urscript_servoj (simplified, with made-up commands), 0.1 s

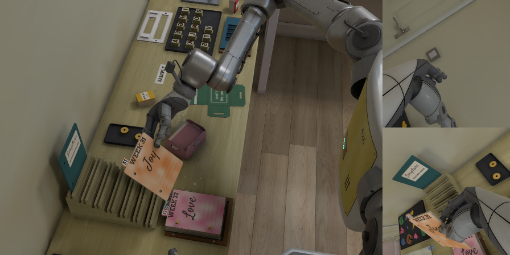R joints 56 68 -80 126 43 -26 151, 576 -89 203, -4 95 -31, 71 -19 -68, 0, tips 17 42 133, 26 56 132, 7 57 131, -11 43 72. L joints 2 94 -48 139 -59 -67 -138, 486 331 371, 79 -60 12, -61 -80 -2, 104, tips 9 10 133, 25 -112 135, 6 -113 135, -11 -113 131. Torso joints 773. Base. Camera 360 665 1176, 10 -64 -76, -98 -17 1
right: servoj([0.9841, 1.1906, -1.4045, 2.1940, 0.7485, -0.4490, 2.6290])
right: rq_move(255)
right: set_thumb([0.017, 0.042, 0.133])
right: set_index([0.026, 0.056, 0.132])
right: set_middle([0.007, 0.057, 0.131])
right: set_ring([-0.011, 0.043, 0.072])
left: servoj([0.0432, 1.6432, -0.8360, 2.4202, -1.0290, -1.1625, -2.4072])
left: rq_move(0)
left: set_thumb([0.009, 0.010, 0.133])
left: set_index([0.025, -0.112, 0.135])
left: set_middle([0.006, -0.113, 0.135])
left: set_ring([-0.011, -0.113, 0.131])
set_torso([0.773])
set_base([0.000, 0.000, 0.0000])

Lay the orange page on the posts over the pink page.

right: servoj([1.0759, 1.2057, -1.5139, 2.2125, 0.9470, -0.4333, 2.5968])
right: set_thumb([0.024, 0.076, 0.116])
right: set_index([0.022, 0.041, 0.124])
right: set_middle([0.005, 0.042, 0.122])
left: servoj([0.0429, 1.6417, -0.8369, 2.4187, -1.0306, -1.1617, -2.4072])
